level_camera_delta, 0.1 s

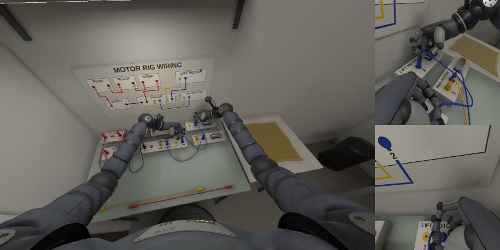R 47 602 512, -69 69 -22, 0 31 95, 0, tips 19 40 107, 25 50 108, 6 45 62, -10 43 56, -22 42 50. L -27 599 384, 57 64 -51, -57 -14 -81, 0, tips 17 -40 107, 19 -52 108, 7 -45 62, -10 -43 56, -22 -42 51. Base. Camera 677, 0 78 62, 100 0 0

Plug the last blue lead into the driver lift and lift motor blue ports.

R500501500499500502500t500508495i497494496m500500500r500500500l501500500 L500502501499500501501t503484489i503515489r500500500l500500500 B500500500
